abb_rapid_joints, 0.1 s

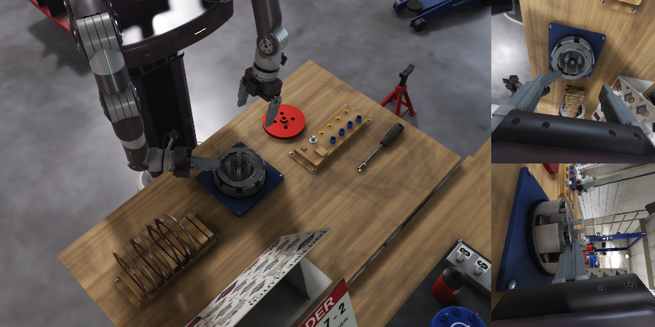R joints 13 79 58 55 -67 -85 79, 399 -57 928, 55 81 -17, 10 14 99, 1. L joints -9 22 34 99 38 25 -104, 425 74 1110, 5 -27 -96, 98 19 0, 94. Torso joints 924. Base. Camera 1175 -439 2173, -48 30 -82, 56 83 -2
T_ROB_R: MoveAbsJ [13.0,78.7,57.9,55.1,-67.3,-84.6,79.3], vmax, fine, tool0;
T_ROB_R: g_MoveTo 0.9;
T_ROB_L: MoveAbsJ [-8.9,21.7,34.0,98.9,37.5,24.8,-104.4], vmax, fine, tool0;
T_ROB_L: g_MoveTo 93.6;
Set_torso [924.1];
Set_base [0.0,0.0,0.0];

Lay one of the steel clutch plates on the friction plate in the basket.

T_ROB_R: MoveAbsJ [13.0,78.7,57.9,55.1,-67.3,-84.5,79.4], vmax, fine, tool0;
T_ROB_R: g_MoveTo 11.9;
T_ROB_L: MoveAbsJ [-8.9,21.7,34.0,98.8,37.4,24.9,-104.4], vmax, fine, tool0;
Set_base [-0.1,0.0,0.0];
